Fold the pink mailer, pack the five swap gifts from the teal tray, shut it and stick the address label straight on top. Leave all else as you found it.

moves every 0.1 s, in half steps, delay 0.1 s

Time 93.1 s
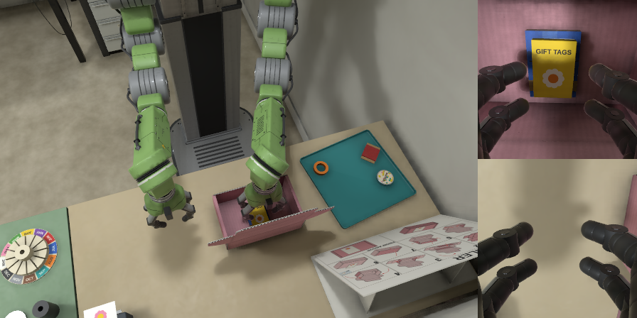C562 R461726333500600500596500529040t519472647i518528647m482528647r482473646e447687406 L523738345500600499596500529056t518536646i518464647m482464646r482536646e529691422

L611486545
L619498548
L616500550502502500500
L615502558502508498500
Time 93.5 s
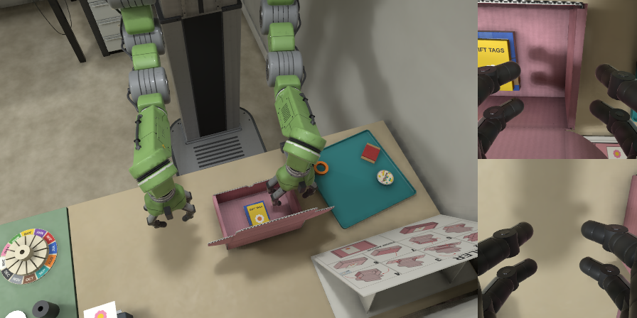C562 R462726333500600500596500529040t519472647i518528647m482528647r482473646e447687406 L543735353500600499596500529062t518539646i518461647m482461646r482539646e536693428

L610504563502516498500
L604506570502526498500
L603508578502534498500
L600512581500538498500
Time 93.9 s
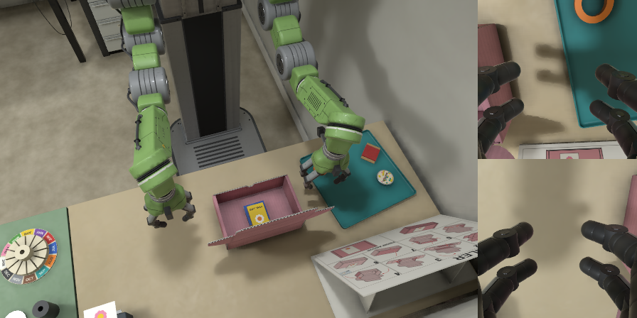C562 R461726333500600500596500529040t519472647i518528647m482528647r482473646e447687406 L566736366500600499598500518062t518539646i518461647m482461646r482539646e545694438

L598512581500538498500
L598510581502540498500
L598510579502540498500
L596510579502538500500
